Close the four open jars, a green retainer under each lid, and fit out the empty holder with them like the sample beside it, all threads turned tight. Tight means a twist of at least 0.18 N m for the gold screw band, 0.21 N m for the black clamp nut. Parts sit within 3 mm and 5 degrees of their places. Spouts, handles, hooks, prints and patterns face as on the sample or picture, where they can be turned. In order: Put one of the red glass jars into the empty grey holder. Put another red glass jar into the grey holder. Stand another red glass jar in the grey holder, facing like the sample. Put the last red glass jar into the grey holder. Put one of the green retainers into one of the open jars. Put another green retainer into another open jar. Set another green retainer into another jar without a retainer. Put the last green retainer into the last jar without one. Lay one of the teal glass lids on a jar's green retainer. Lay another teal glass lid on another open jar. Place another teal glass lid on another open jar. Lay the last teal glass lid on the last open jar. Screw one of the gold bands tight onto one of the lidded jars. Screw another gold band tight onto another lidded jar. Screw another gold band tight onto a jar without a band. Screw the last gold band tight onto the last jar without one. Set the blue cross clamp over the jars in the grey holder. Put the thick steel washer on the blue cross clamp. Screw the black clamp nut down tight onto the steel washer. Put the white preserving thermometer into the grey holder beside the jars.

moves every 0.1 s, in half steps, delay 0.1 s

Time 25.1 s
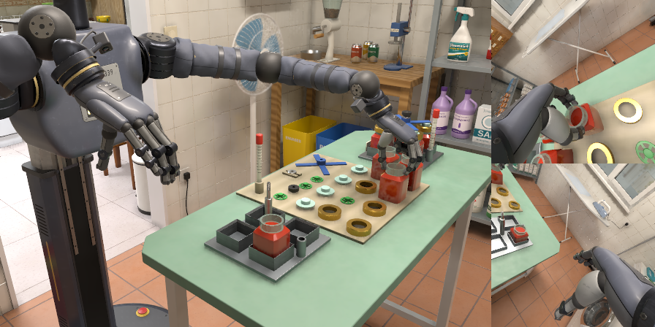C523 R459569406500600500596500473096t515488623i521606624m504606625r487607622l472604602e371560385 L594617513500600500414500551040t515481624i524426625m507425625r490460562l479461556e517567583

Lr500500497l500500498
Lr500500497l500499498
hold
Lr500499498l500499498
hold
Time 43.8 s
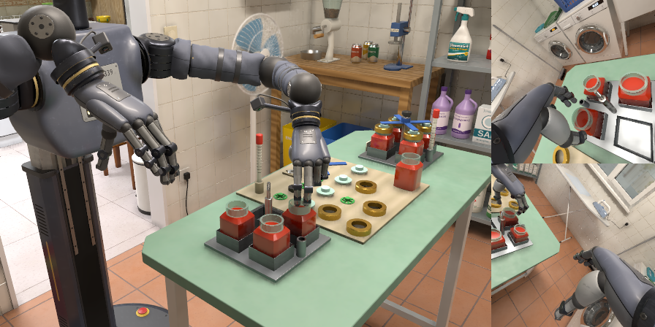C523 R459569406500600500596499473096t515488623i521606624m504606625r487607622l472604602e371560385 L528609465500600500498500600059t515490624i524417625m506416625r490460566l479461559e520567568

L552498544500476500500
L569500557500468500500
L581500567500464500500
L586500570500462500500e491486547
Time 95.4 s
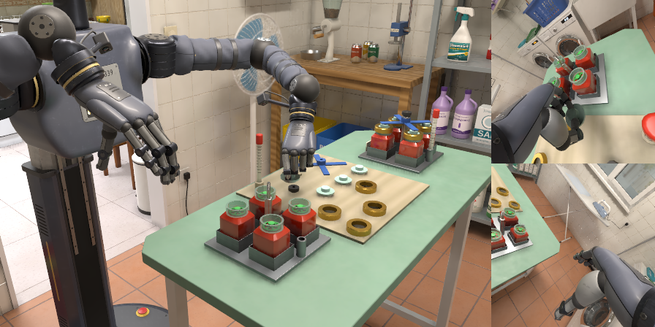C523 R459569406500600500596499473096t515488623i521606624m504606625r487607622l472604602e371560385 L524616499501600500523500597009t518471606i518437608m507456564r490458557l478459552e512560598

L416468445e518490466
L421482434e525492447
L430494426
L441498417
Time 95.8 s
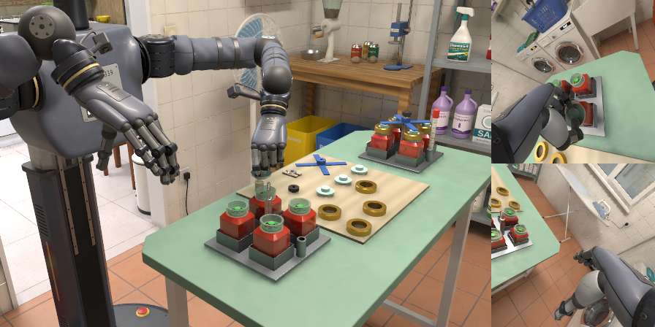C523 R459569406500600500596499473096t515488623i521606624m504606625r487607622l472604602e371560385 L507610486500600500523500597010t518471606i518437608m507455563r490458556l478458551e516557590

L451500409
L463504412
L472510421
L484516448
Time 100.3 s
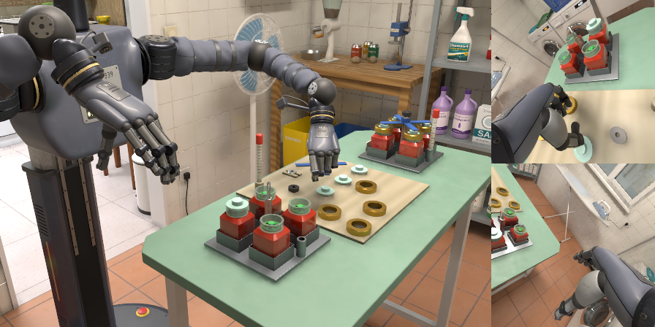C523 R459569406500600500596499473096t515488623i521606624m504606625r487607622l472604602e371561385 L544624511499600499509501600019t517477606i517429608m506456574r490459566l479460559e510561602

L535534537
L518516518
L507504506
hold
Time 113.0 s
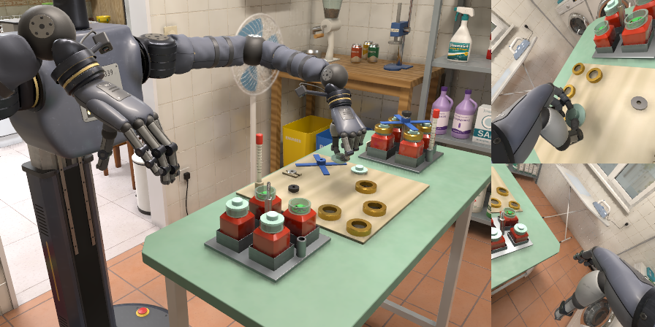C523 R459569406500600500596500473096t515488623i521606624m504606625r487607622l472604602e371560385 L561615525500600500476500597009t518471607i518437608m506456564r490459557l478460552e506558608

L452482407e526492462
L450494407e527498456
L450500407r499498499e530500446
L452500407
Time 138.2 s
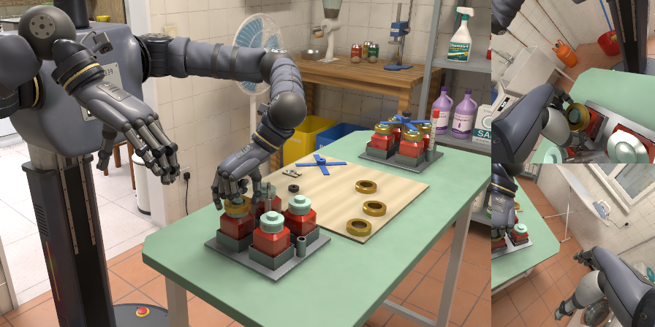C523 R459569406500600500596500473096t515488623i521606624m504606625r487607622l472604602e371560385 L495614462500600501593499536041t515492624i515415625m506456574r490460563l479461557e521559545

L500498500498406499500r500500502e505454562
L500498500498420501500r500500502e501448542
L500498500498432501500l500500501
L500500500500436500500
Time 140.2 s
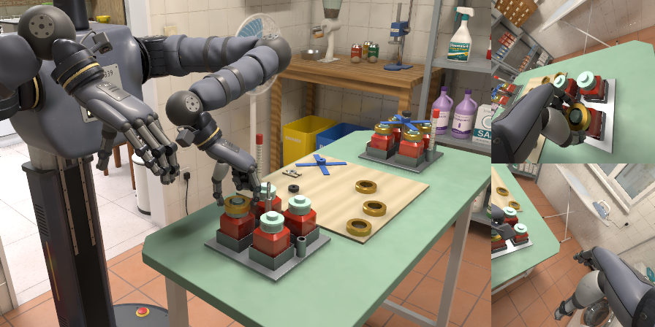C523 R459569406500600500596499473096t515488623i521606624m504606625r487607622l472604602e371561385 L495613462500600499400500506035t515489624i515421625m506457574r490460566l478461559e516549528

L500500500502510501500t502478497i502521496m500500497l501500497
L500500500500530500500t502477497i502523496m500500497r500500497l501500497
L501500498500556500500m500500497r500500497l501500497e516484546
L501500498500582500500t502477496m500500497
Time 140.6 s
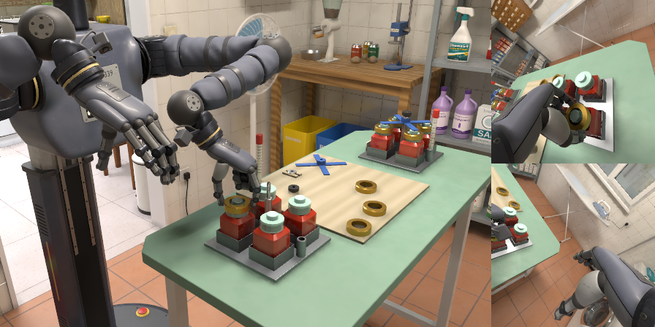C523 R459569406500600500596499473096t515488623i521606624m504606625r487607622l472604602e371561385 L495613462500600500401500516033t515487624i514423625m506456571r490460563l479461556e517548530

L500500500500598500500m500500497r500500497l500500498e520484589
L500500500500602500500
L498500499500600500500i504522495m500500497r500499497l500499498e512492589
L498500499499594502500
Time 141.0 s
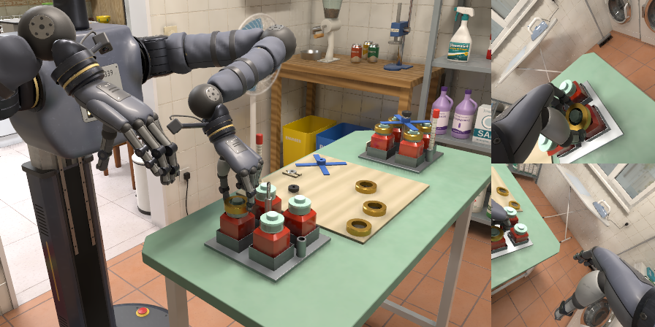C523 R459569406500600500596499473096t515488623i521606624m504606625r487607622l472604602e371561385 L495613462500600501434500575032t515487624i514423625m506456567r491460559l479461554e521545547

L498502499499588502500t500477496m500500497e500472546
L498500499499576502500m500499498r499499498l500499499
L500500500500564500500
L500500500500560500500
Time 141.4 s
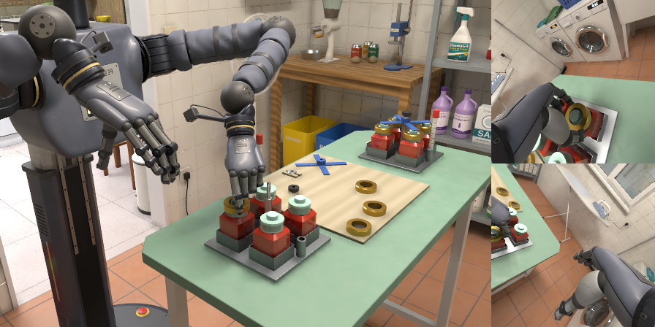C523 R459569406500600500596500473096t515488623i521606624m504606625r487607622l472604602e371561385 L495614462500600501499499600033t515487624i515422625m506456563r490459557l479459552e521539558

L500500500500560500500t502477496r500498499l500499499e503522503
L500500500500562500500e508562502
L498500499499564502500e507586496
L498500499499570502500e502586484
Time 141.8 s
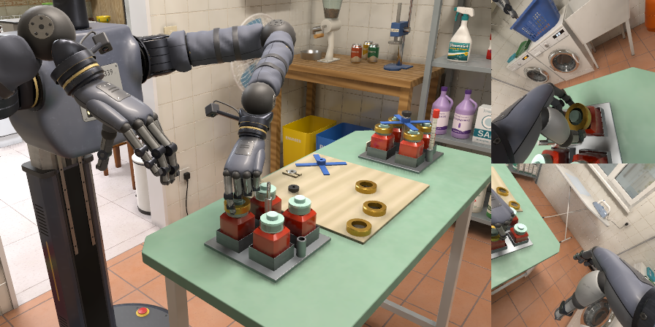C523 R459569406500600500596499473096t515488623i521606624m504606625r487607622l472604602e371561385 L495614462500600501537499593033t515487624i515423625m506455563r490457556l478458551e522545558

L499500502500584500500
L499500502501598498500
L498500499498604499500
L498500501500606500500
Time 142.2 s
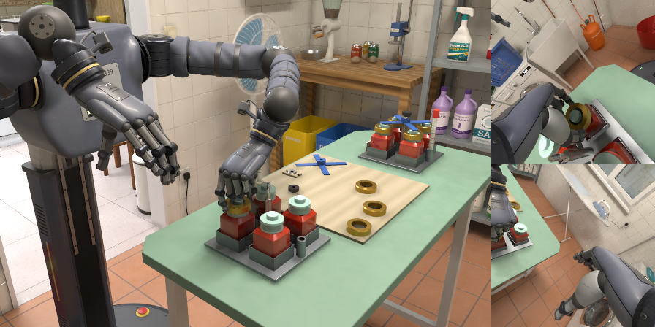C523 R459569406500600500596499473096t515488623i521606624m504606625r487607622l472604602e371561385 L495614462500600500584500555033t515487624i515422625m506455563r490457556l478458551e521560550

L499500502501604498500e477498404
L499500502501598498500t501485498i501515498e475480412
L501500502501578498500t500497500i500504500
L502500501500554500500t500501500i500499500
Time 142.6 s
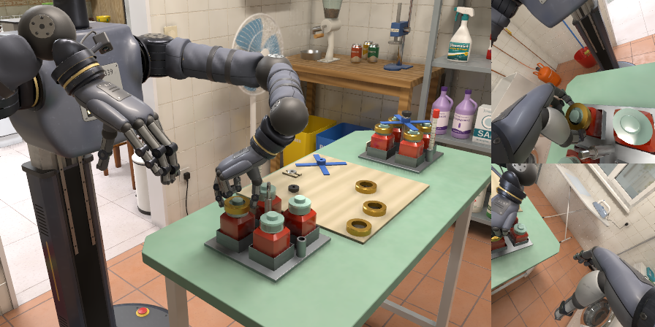C523 R459569406500600500596499473096t515488623i521606624m504606625r487607622l472604602e371561385 L494614462500600500598500481033t515487624i515422625m506455563r490457556l478458551e517560531

L502500501500528500500t500502500i501498500
Lt500504500i501497500
Lt500505500i501496500m500500501r500501501l500500501
L500500500501492498500t500503500i500496500m500501505r500502504l500502504
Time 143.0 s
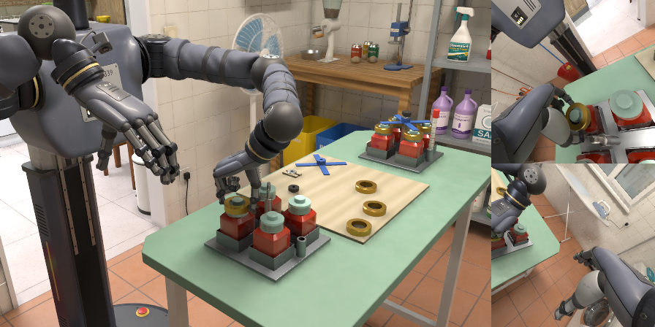C523 R459569406500600500596499473096t515488623i521606624m504606625r487607622l472604602e371561385 L495614462499600500590501457037t516489624i515418625m506455563r490457556l478458551e514560525

L500500500501474498500m500500506l501503504
L499500502500450500500m500500506r500502506l500501504e517500542
L501500502500424500500m500500506r500500504l500500502
L501500502500406500500r500500504l500500502e526500584
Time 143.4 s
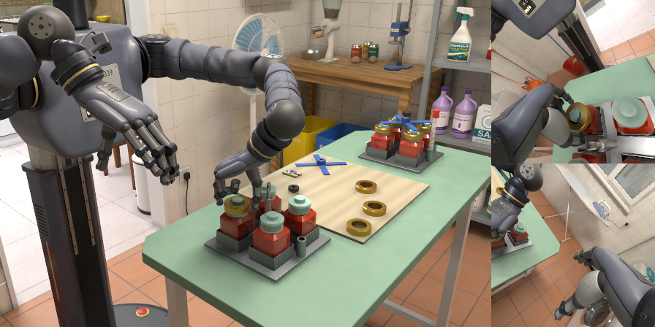C523 R459569406500600500596499473096t515488623i521606624m504606625r487607622l472604602e371561385 L495614462500600500597500476042t516492624i515415626m506456569r490459560l479461555e516560529

L501500502498400501500m500500503r500500502
L500498500498398501500r500500502l500500502e518486597
L500498500498396499500m500500501r500500502
L500498500498402499500l500500502e507460569
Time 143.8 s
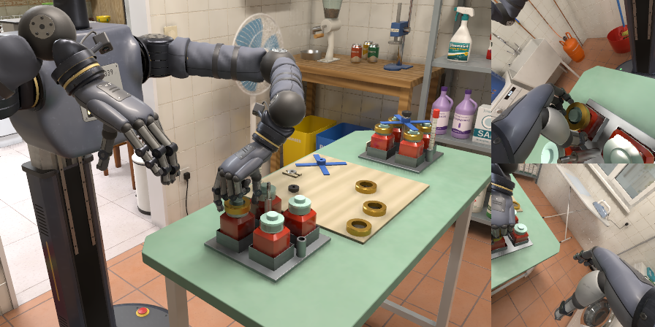C523 R459569406500600500596500473096t515488623i521606624m504606625r487607622l472604602e371561385 L495614462500600500588500547042t516492624i515415625m506456574r490459564l478461557e521559548

L498500499498416501500r500501501
L498498499499426502500l501500501e499448531
L500500500499432502500l501500501
L500500500500434500500e496452505
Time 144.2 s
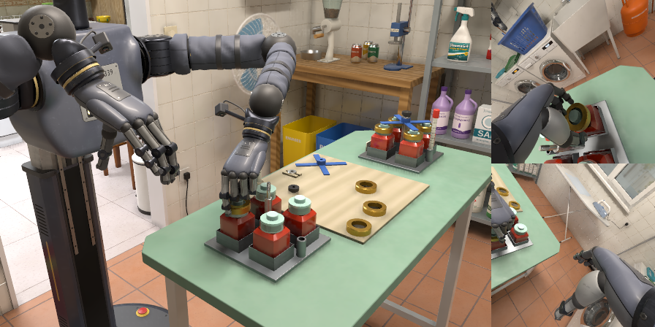C523 R459569406500600500596500473096t515488623i521606624m504606625r487607622l472604602e371561385 L495614462500600500542500591042t516492624i515415625m506456574r490460566l478461559e522549559

L499500502500436500500
L498498499500438500500
L500500500500430500500
L502500499500418500500
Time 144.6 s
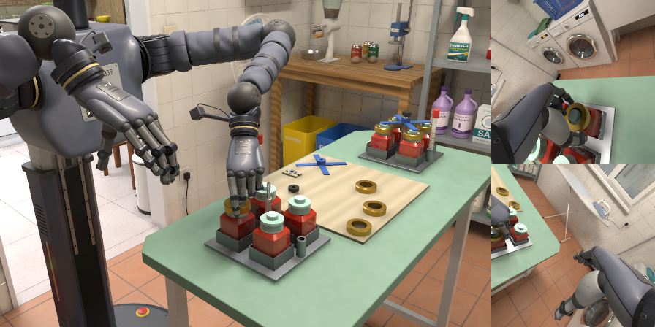C523 R459569406500600500596499473096t515488623i521606624m504606625r487607622l472604602e371561385 L495614462500600500495500600042t516492624i515415625m506456574r490460566l479461559e521543559

L502500499500410500500e497510443
L501498498500404500500
L501500498500398500500e486508409
L501500498501396498500
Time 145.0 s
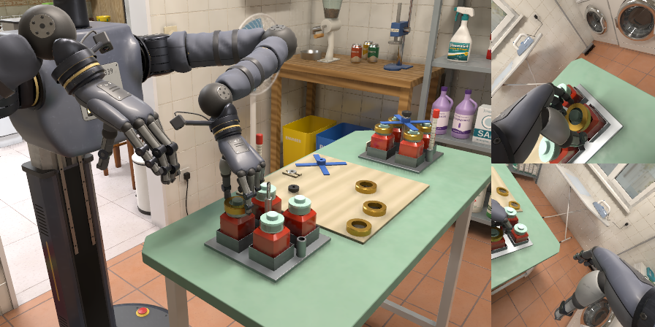C523 R459569406500600500596500473096t515488623i521606624m504606625r487607622l472604602e371561385 L495614462499600500429500570042t516492624i515415625m506456574r490460566l479461559e520547544

L501498498501408498500t499495500i499505500
L500500500502428501500
L499502502502454501500i500505500e487506459
Lt500501500i500505500
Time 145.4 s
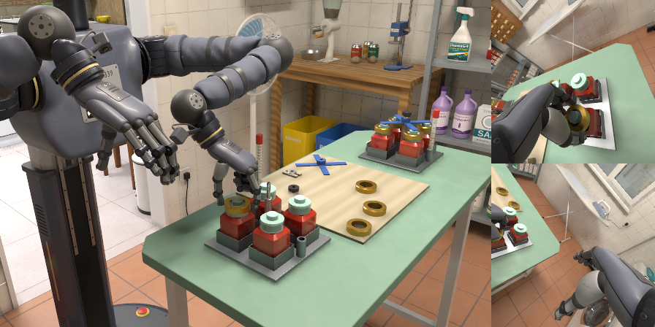C523 R459569406500600500596499473096t515488623i521606624m504606625r487607622l472604602e371561385 L495614462500600499402500520037t515490624i515418626m506456574r490460566l479461559e517550531

Li500505500
Li500501500
Lt501492500i501507499m500500499r500500499l500500499
Lt501483498i502515497m500500497r500500497l500500497
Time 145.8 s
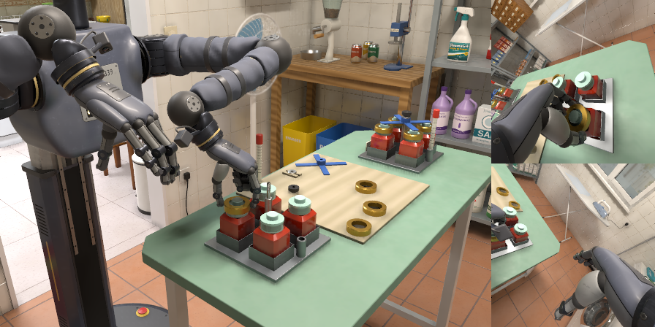C523 R459569406500600500596500473096t515488623i521606624m504606625r487607622l472604602e371561385 L495614462500600500401500512035t515490624i515422625m506456574r490460566l479461559e516549529

L500500500500512500500t502477497i503521496
L500500500500532500500i502520496m500500497r500500497l501500497
L500500500500560500500t501477496i502523495m500500497r500500497l501499498
L500500500500586500500m500500497r500500497l501499498e520484576
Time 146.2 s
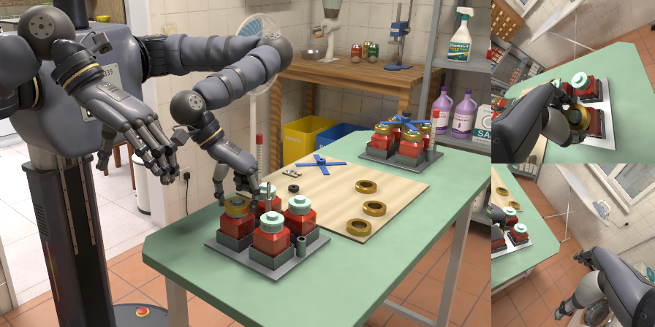C523 R459569406500600500596499473096t515488623i521606624m504606625r487607622l472604602e371561385 L495614462500600500404500529032t515487624i515423625m506456571r490460562l479461556e517549532

L499500502500600500500m500500497r500500497l500500498
L499500502500606500500e514488596
L500500500499602502500i503522495m500500497r500499497l500500498
L500500500499590502500e501472556
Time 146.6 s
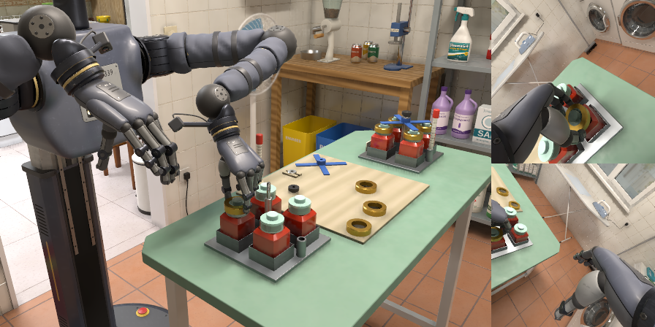C523 R459569406500600500596499473096t515488623i521606624m504606625r487607622l472604602e371561385 L495614462500600501457500590032t515487624i515423625m506456567r491460559l479460553e521545553

L499500502499582502500m500500497l500499498
L500500500499572502500m500499497r499499499
L502500501499564502500
L502498501500560500500
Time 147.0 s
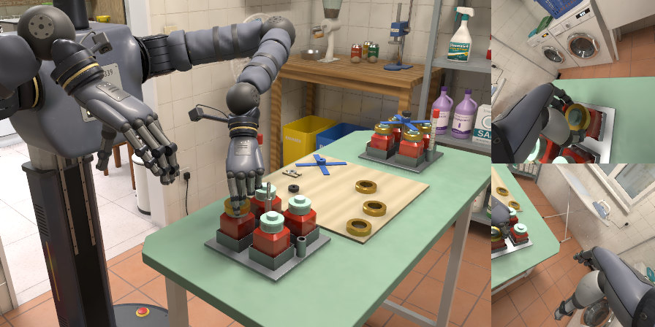C523 R459569406500600500596499473096t515488623i521606624m504606625r487607622l472604602e371561385 L495614462500600500505500600032t515487624i515423625m506455563r490459557l479459552e521541558

L502498501500560500500r500499499l500499499e504534499
L500500500500566500500
L500500500500572500500
L500500500500580500500
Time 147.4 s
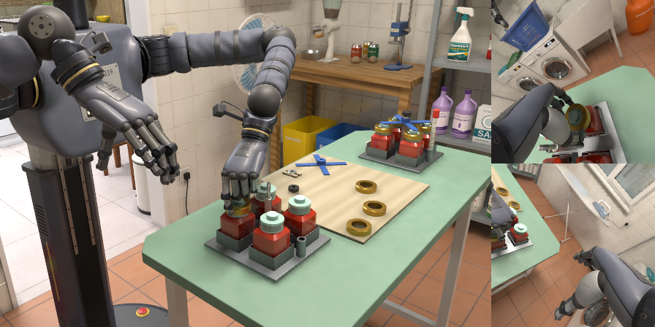C523 R459569406500600500596499473096t515488623i521606624m504606625r487607622l472604602e371561385 L495614462500600500556500583033t515487624i515423625m506455563r490458556l478458551e522549557

L500500500500592500500
L500500500500596500500
L500498500500580500500e490518433
L500498500500562500500
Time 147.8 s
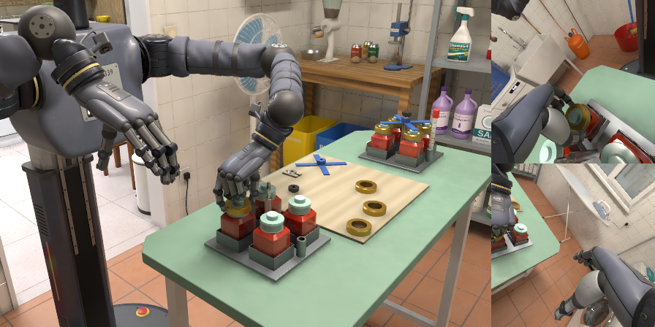C523 R459569406500600500596499473096t515488623i521606624m504606625r487607622l472604602e371561385 L495614462499600500593501538033t515487624i515423625m506455563r490458556l478458551e521557547

L500498500501554498500
L500500500501554498500e487496451
L500500500501554498500
L500498500501554498500t497478496r500499500
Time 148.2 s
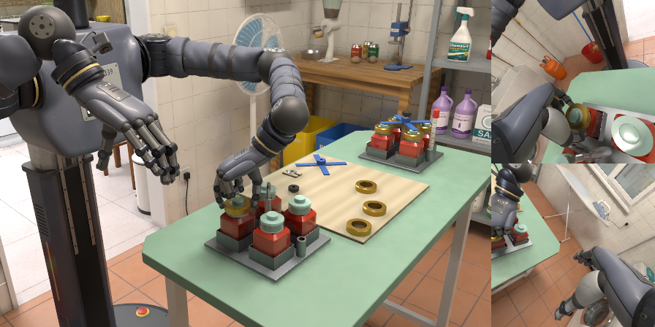C523 R459569406500600500596499473096t515488623i521606624m504606625r487607622l472604602e371561385 L495614462499600499600501497032t518487624i514423625m506455563r490458556l478458551e519558536

L502500501501554498500
L501500502501546498500t492479496
L501498502502526499500
Lt488480496
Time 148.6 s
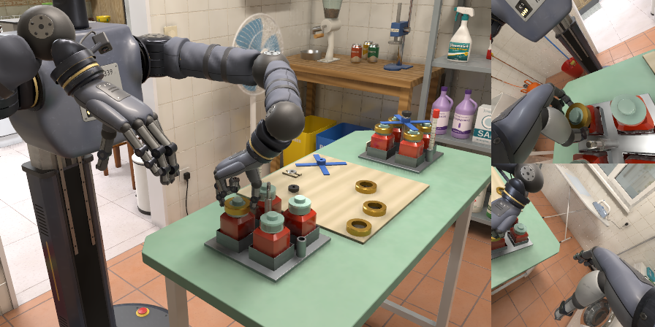C523 R459569406500600500596499473096t515488623i521606624m504606625r487607622l472604602e371561385 L494614462500600500593500463032t523486624i513423625m506455563r490457556l478458551e515558526

hold
Lt486479496i505524495
Lt494488499i503515498
Lt499498500i501503500
L502498501t500501500i500499500
Lt500502500i500498500
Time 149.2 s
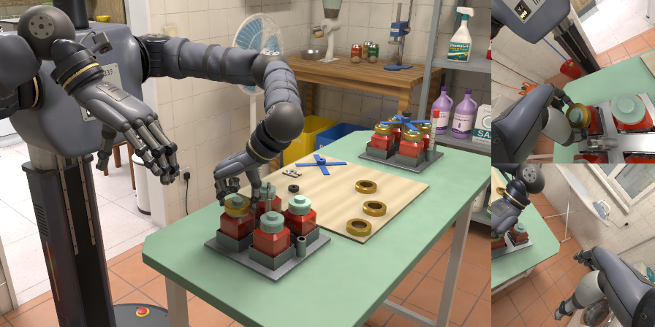C523 R459569406500600500596499473096t515488623i521606624m504606625r487607622l472604602e371561385 L495614462500600501593501463033t523487624i513422625m506455563r490457556l478458551e515558526

L499498502498502499500t500504500i500497500
Lt499506500i501495500m500500502r500501501l500501501
Lt495504500m500501506r500502504
Lt494502500i501497500m500502507r500501504l501502505
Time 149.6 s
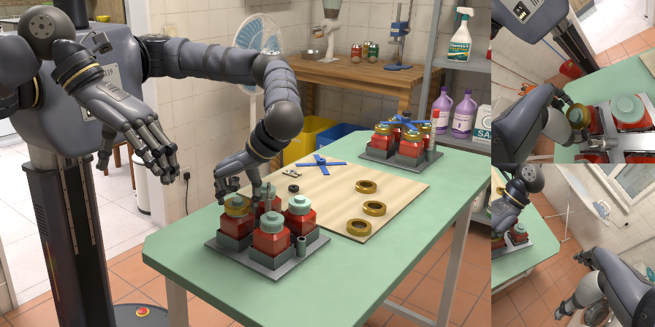C523 R459569406500600500596499473096t515488623i521606624m504606625r487607622l472604602e371561385 L495614462500600500593500462039t523490624i513417625m506455563r490458556l478458551e515558526

L500498500t495500500i501499500m500501507r500501507l500501504
L500494500t497500500m500500505l501501506
L500480500m500500504r500501505e501484498
L500460500t499499500r500500502l501501503e501472502
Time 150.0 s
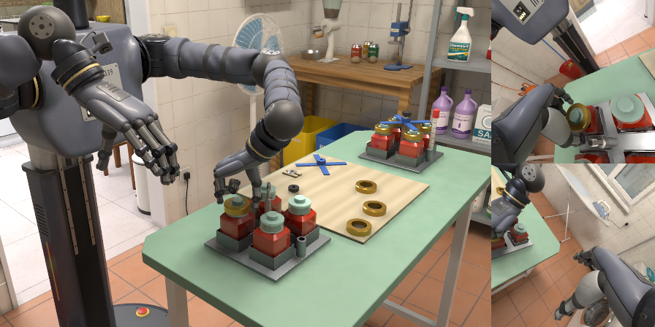C523 R459569406500600500596500473096t515488623i521606624m504606625r487607622l472604602e371561385 L495613462500600500592500462042t516492624i515414625m506457572r490459563l478460556e515557526

L500442500t499501500i500499500r500500501e501468504
L503434503500496500500l500500501e503470505
L512438510502490501500e505474518
L527456522502478501500e512478537
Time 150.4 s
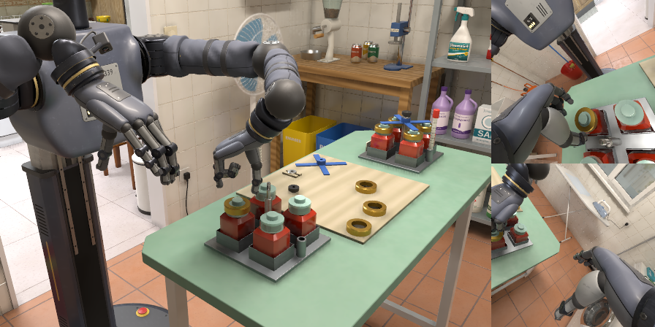C523 R459569406500600500596499473096t515488623i521606624m504606625r487607622l472604602e371560385 L495602462500600500593500463042t515493625i515414625m506457574r490460566l479461559e516551527

L543476533500466500500e519486557
L557490541500456500500e522498577
L565502550499450502500e521506587
L569510551499446502500e517506588
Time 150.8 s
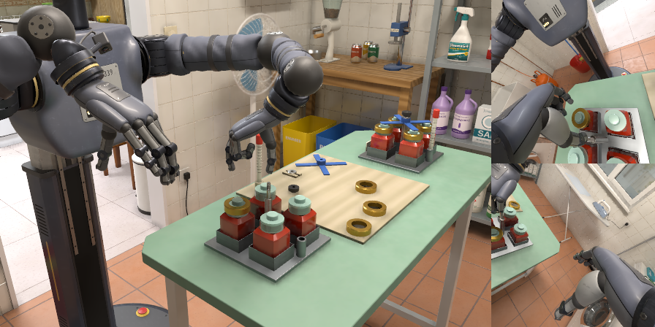C523 R459569406500600500596499473096t515488623i521606624m504606625r487607622l472604602e371561385 L504595468500600500599500486043t515493625i515414625m506457574r490460566l479461559e519548538

L567518550500446500500e511508584
L567524550501446498500e506508583
Re500498500 L567530550500446500500
L569530551500446500500
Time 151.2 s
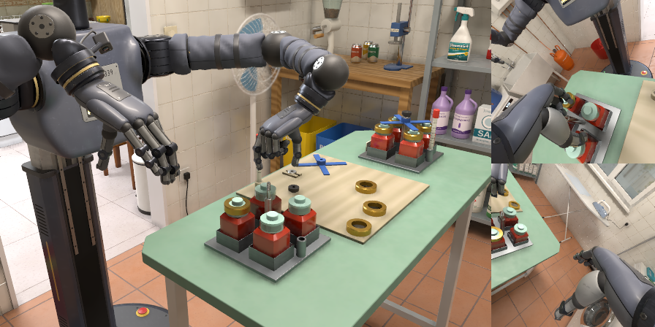C523 R459569406501600500596499473096t515488623i521606624m504606625r487607622l472604602e371561385 L518599480500600500596500527043t515493625i515414625m506457574r490460566l479461559e522550557

L569532551500446500500
L566536552500446500500
L567532550501446498500
L567532548501446498500
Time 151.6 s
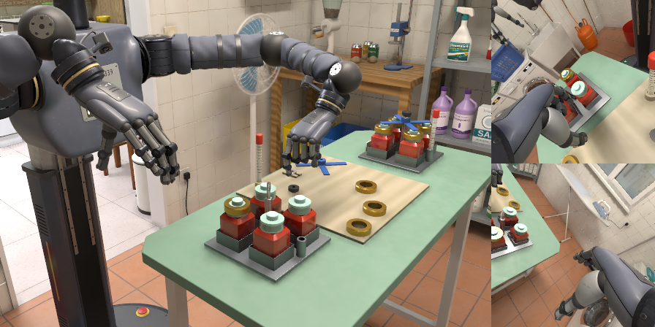C523 R459569406500600500596500473096t515488623i521606624m504606625r487607622l472604602e371560385 L533606491499600500577501563043t515493625i515414625m506457574r490460566l479461559e521553573

L567532548498446499500
L567532550498446499500
L569530551500446500500e485502544
L569532551501446498500
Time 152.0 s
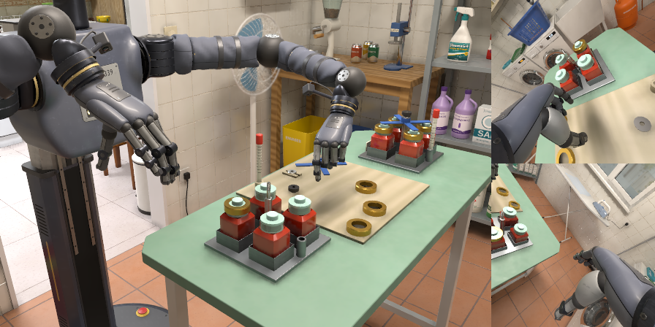C523 R459569406500600500596499473096t515488623i521606624m504606625r487607622l472604602e371560385 L548614501499600500545501589043t515493625i515414625m506457574r490460566l479461559e518556585

L567532550501446498500
L567534550500448500500
L567532550500448500500
L567532550501446498500
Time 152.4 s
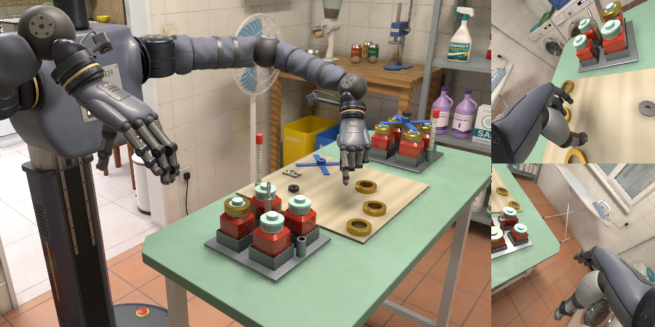C523 R459569406500600500596499473096t515488623i521606624m504606625r487607622l472604602e371561385 L563621512499600500506500600043t515493625i515414625m506457574r490460566l479461559e515557592

L564530547501448498500e494500513
L555526541500456500500e496496505
L543518531501466498500
L526512518501478498500
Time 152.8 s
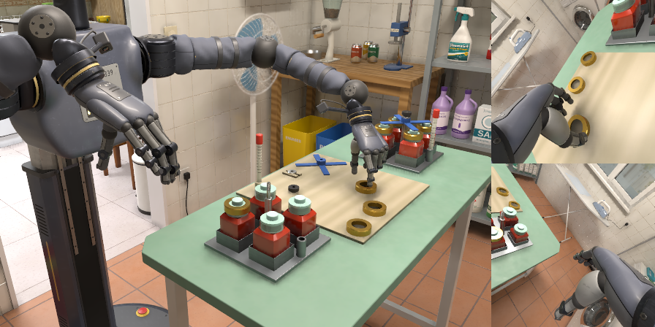C523 R459569406500600500596499473096t515488623i521606624m504606625r487607622l472604602e371560385 L577627523499600500469500595043t515493625i515414625m506457574r490460566l479461559e514558595

L512508510500490500500
hold
hold
L499498498501500498500
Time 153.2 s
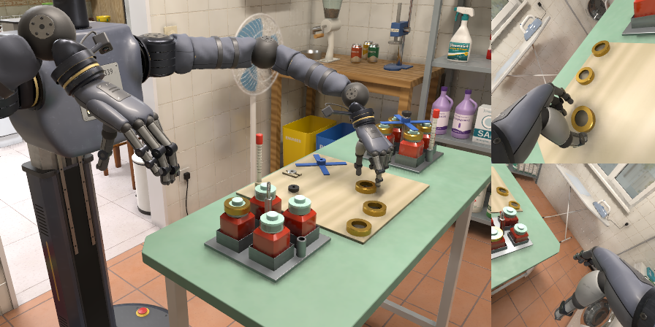C523 R459569406500600500596500473096t515488623i521606624m504606625r487607622l472604602e371560385 L581629525499600500459500591043t515493625i515414625m506457574r490460566l479461559e514558595

hold
hold
L498508501
L498514501
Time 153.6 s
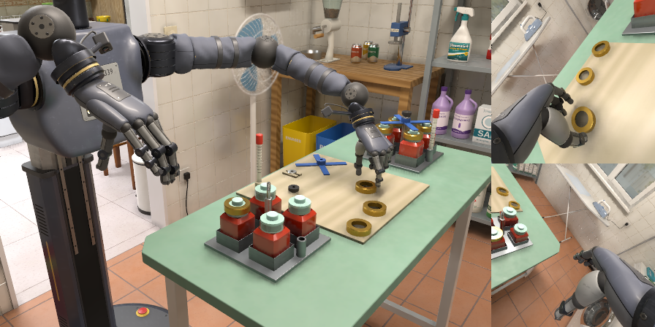C523 R459569406500600500596499473096t515488623i521606624m504606625r487607622l472604602e371560385 L581629525500600500459500591043t515493625i515414625m506457574r490460566l479461559e514558595

L498520501
L500520500
L500518500
L500512500t500497500i500505500
